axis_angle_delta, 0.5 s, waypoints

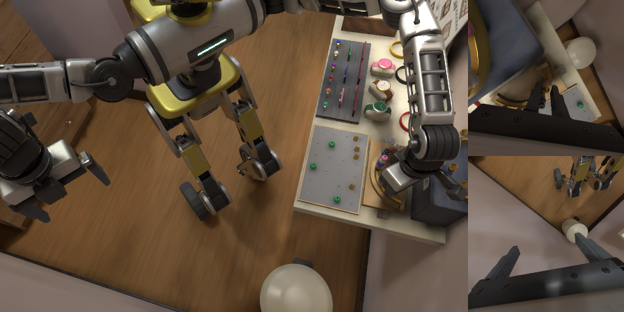R 252 -392 272, 0 0 -100, 0 100 0, 110. L 556 184 69, 0 0 -100, -14 -99 0, 19. Base. Camera 627 -238 812, -43 20 -88, 56 82 -9

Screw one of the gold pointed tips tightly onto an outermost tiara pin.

right position: 0.0 0.0 0.0
left position: 0.0 0.0 0.0; rotation: 0.00 0.00 1.00 22.4; gripper: 0.0
base: 0.0 0.0 0.0
